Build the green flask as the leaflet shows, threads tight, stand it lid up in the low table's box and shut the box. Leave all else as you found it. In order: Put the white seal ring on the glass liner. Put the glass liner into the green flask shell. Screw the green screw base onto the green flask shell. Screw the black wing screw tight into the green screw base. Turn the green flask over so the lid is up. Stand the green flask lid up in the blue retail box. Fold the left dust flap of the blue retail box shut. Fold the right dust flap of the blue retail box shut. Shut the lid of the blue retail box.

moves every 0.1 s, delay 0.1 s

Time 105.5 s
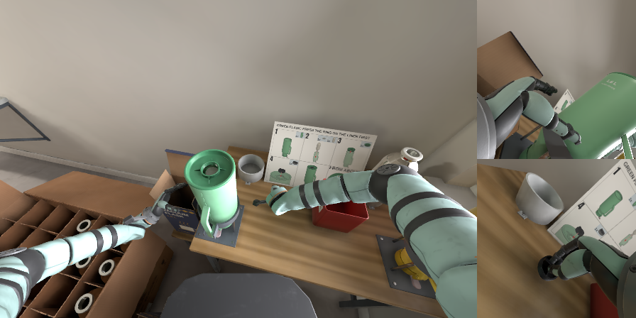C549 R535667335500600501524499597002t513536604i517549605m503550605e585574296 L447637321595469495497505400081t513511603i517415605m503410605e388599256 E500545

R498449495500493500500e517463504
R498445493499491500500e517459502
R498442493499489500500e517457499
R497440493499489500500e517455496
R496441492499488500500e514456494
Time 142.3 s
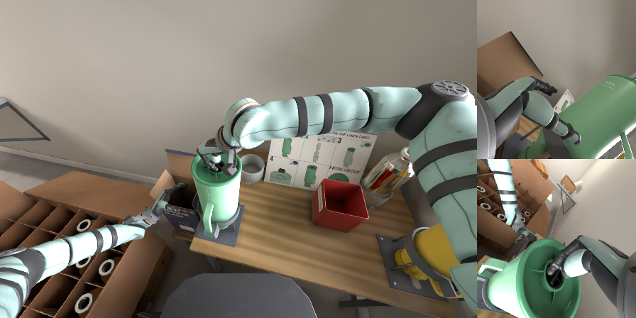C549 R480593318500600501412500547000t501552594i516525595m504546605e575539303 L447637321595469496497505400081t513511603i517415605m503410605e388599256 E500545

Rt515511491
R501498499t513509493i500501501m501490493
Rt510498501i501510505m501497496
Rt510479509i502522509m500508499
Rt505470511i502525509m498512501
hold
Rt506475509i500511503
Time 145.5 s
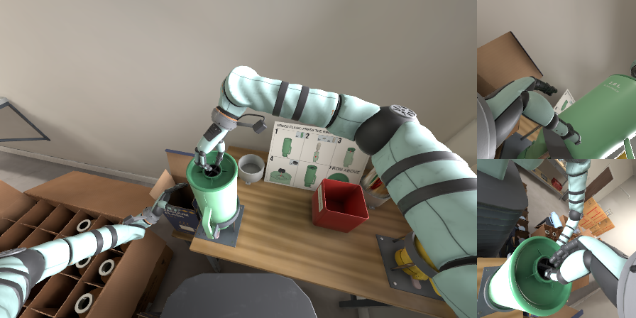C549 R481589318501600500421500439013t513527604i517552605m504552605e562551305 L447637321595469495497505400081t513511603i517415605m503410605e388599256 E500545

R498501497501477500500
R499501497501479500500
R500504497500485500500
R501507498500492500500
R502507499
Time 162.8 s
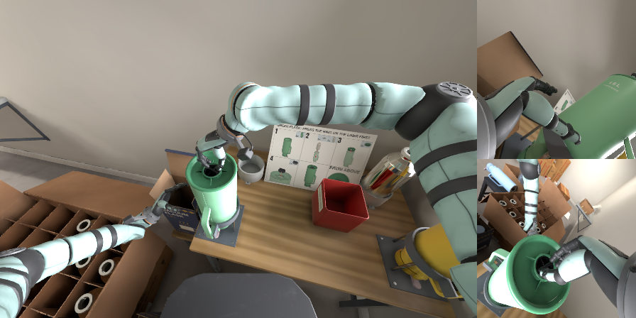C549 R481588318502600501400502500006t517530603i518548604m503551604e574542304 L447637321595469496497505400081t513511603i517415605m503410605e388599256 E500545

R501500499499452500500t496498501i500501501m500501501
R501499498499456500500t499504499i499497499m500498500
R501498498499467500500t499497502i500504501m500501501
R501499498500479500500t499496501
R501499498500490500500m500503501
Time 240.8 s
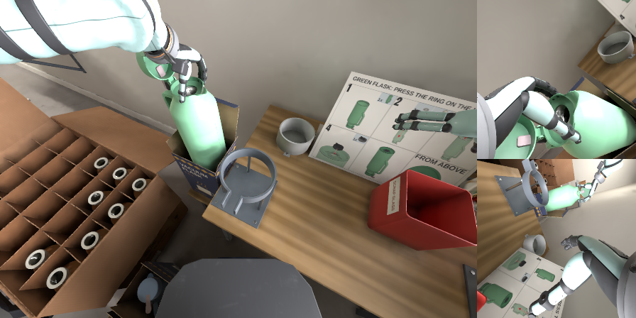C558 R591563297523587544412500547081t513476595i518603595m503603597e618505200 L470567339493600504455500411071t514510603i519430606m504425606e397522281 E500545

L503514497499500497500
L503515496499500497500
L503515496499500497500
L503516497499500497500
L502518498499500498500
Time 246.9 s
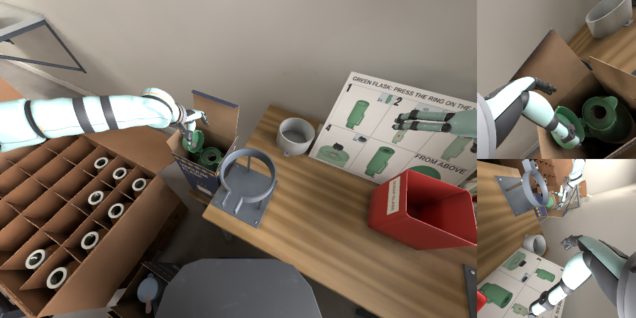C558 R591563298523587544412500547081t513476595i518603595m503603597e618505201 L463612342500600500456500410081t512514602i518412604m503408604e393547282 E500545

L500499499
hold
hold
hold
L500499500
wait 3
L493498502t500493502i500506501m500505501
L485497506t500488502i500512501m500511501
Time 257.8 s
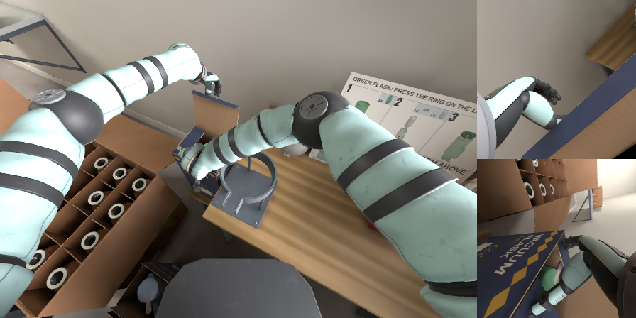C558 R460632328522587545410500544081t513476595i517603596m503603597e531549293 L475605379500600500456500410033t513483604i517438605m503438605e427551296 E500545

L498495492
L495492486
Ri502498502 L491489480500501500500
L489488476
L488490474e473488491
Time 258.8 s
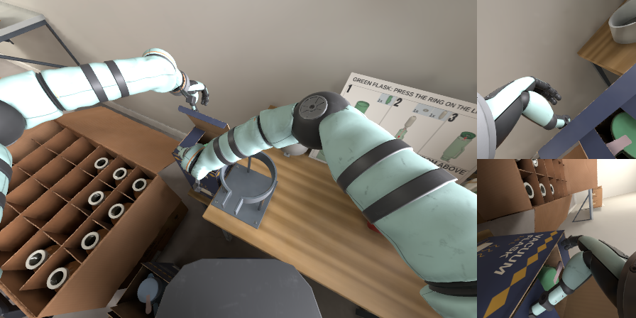C558 R460632328522587545410500544081t513476595i518603596m503603597e531549293 L464601358500600501455500411033t513483604i517438605m503438605e401543286 E500545

L489505476
R501499498 L491507478
R500499496 L492507481
R498498493 L493506485
R495497487 L495505489
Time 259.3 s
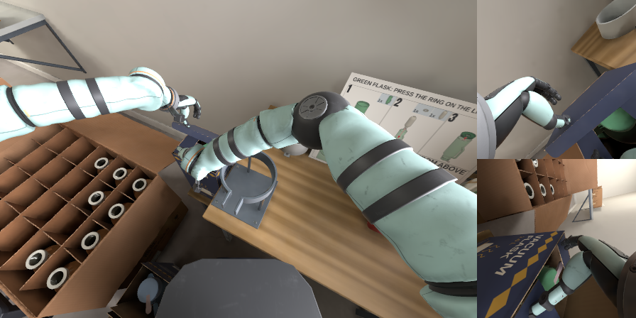C558 R460632328522587545410500545081t513476595i518603596m503603597e531549293 L459604348500600500455500411033t513483604i517438605m503438605e393543281 E500545

R493494482500500500500 L498503492
R493490478e492493498 L499501495
R494485475i501500500 L500501496
R495480474i499501499 L499501495
R497474474 L498502494
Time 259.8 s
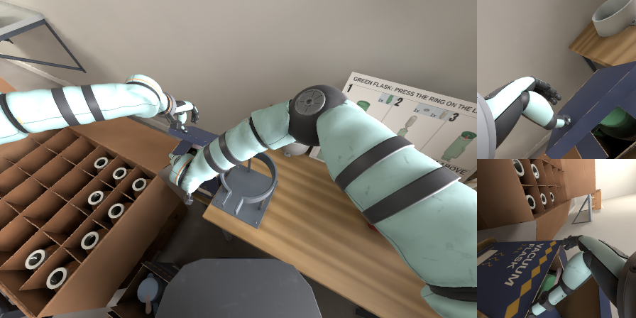C558 R456626315522587545410500544081t513476595i519601597m503603597e528544292 L458607344500600500455500411033t513483604i517438605m503438605e391544279 E500545

R499467476 L498505492
R501461478e499469498 L497508491
R503456478 L496510490
R505454479 L496511489
R508453480 L496512489
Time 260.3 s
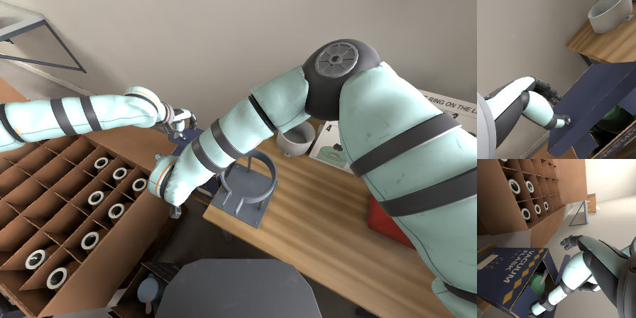C558 R456607304522587545410500544081t513476595i518602596m503603597e529531292 L456611340500600500455500411033t513483604i517438605m503438605e389546277 E500545

R513452482 L497512491
R518451484 L497513491
R522452485 L498512492
R523453487e524461489 L498512493
R520461489 L498511495
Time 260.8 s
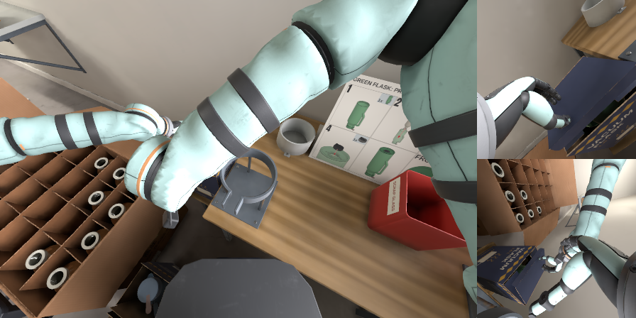C558 R466580295522587545410499544081t513476595i518602596m503603597e540506287 L453620336500600500455500411033t513483604i517438605m503438605e386551274 E500545

R515472492 L499509496
R509483495 L500507497
L500507497
L500506497
L500504498
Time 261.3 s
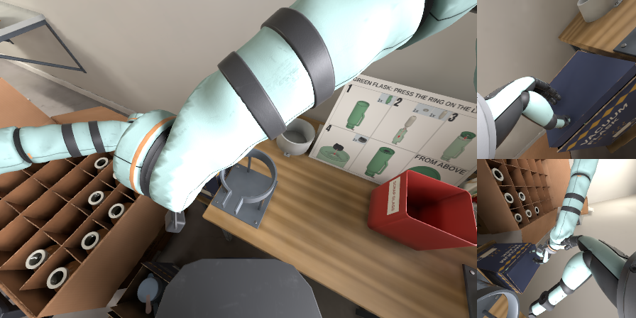C558 R470572293522587545410500544081t513476595i518602596m503603597e545500285 L453625335500600500455500411033t513483604i517438605m503438605e386553273 E500545

R501498499 L500503498
L500503498
L500503498
L501502498
L501501499e502499502
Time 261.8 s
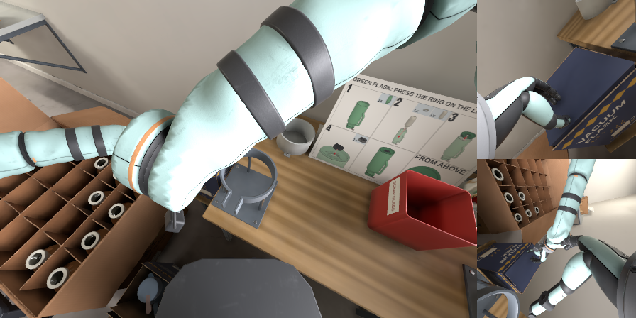C558 R470572293522587545410500544081t513476595i518602596m503603597e545500285 L452627334500600500455500411033t513483604i517438605m503438605e386555273 E500545

L501501499
hold
hold
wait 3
R503498499
L501498500
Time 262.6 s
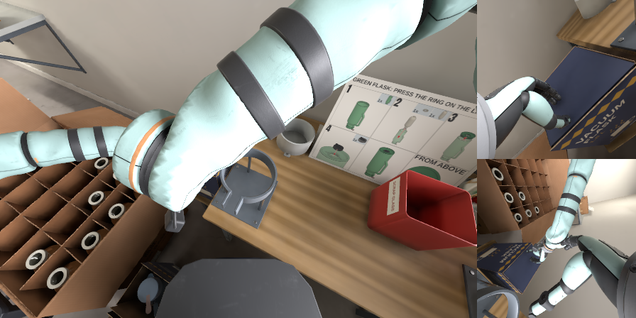C558 R471572293522587545410500544081t513476595i518602596m503603597e545500285 L452628334500600500455500411033t513483604i517438605m503438605e386555273 E500545

hold
R501499499
hold
Lt500503500i501497500m500497500
L500495499t500509500i501491500m500491500
L500490499t500514500i500486500m500486500
L500484499t500516500i500484500m500485500
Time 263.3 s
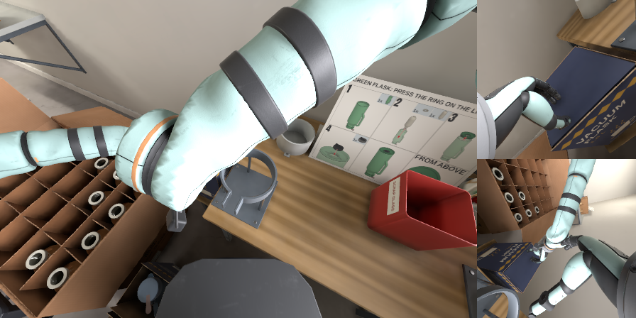C558 R471572293522587545410500544081t513476595i518602596m503603597e545500285 L452628334500600500455500411039t512486604i518435605m503435605e386555273 E500545

L499478500i500489500m500489500
L496470504
L492464508
L487459512
L484458515
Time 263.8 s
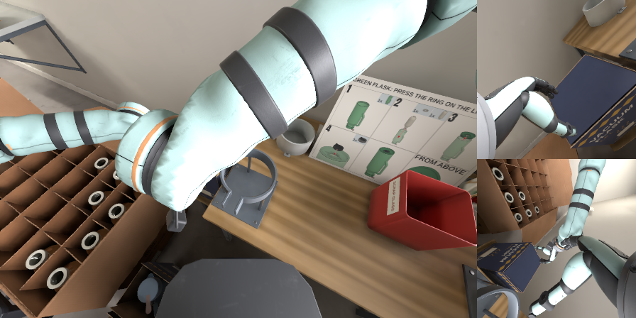C558 R471572293522587545410500544081t513476595i518602596m503603597e545500285 L449612337500600500455500411070t512502604i518419605m503419605e383544272 E500545

L484461515
L486466513
L490475509
L494484505
L498491502
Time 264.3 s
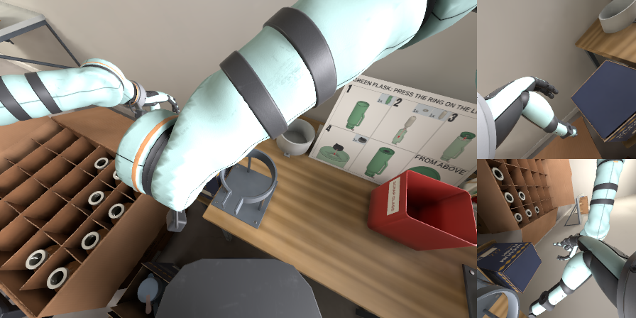C558 R471572293522587545410500544081t513476595i518602596m503603597e545500285 L442596344500600500455500411070t512502604i518419605m503419605e382537270 E500545

L500496500
hold
hold
hold
hold
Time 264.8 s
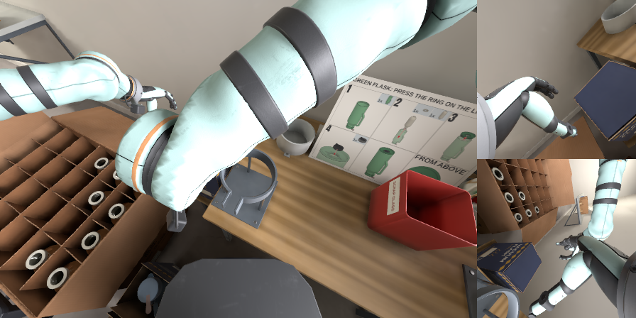C558 R471572293522587545410500544081t513476595i518602596m503603597e545500285 L441594345500600500455500411070t512502604i518419605m503419605e382536270 E500545

hold
hold
hold
hold
hold
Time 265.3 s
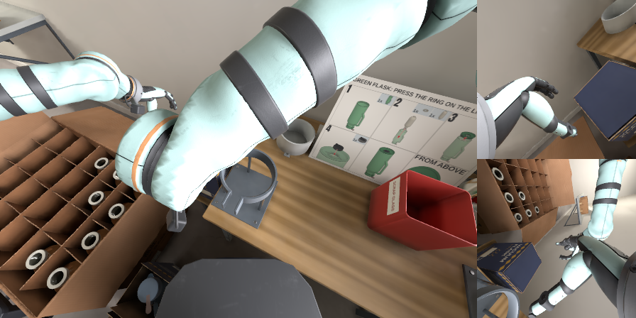C558 R471572293522587545410500544081t513476595i518602596m503603597e545500285 L441594345500600500455500411070t512502604i518419605m503419605e382536270 E500545

done
